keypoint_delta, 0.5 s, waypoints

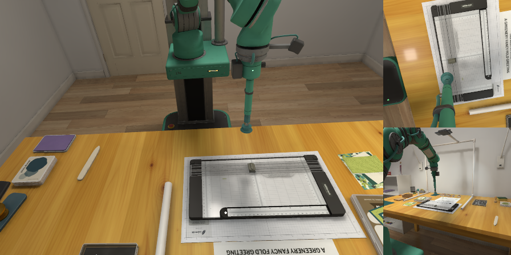R 118 428 494, 1 100 -4, -1 -4 -100, 40. Camera 577, -5 64 77, 100 8 0

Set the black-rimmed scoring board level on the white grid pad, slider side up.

R499498500501501501501501501
